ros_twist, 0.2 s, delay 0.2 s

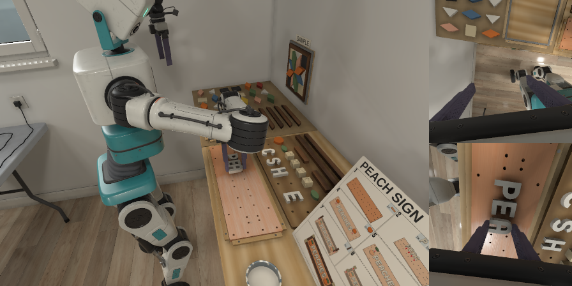R 355 -227 30, -5 -17 -98, 96 -28 0, 55. L 290 340 321, 0 0 -100, 0 -100 0, 128. Base. Camera 26 -865 635, 30 77 -56, 91 -42 -8

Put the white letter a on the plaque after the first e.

right_twist: {linear: {x: 0.000, y: 0.000, z: -0.014}, angular: {x: 0.00, y: 0.00, z: 0.00}}
right_gripper: {position: 0.043}
left_twist: {linear: {x: 0.000, y: 0.000, z: 0.000}, angular: {x: 0.00, y: 0.00, z: 0.00}}
left_gripper: {position: 0.128}
cmd_vel: {linear: {x: 0.000, y: 0.000}, angular: {z: 0.00}}
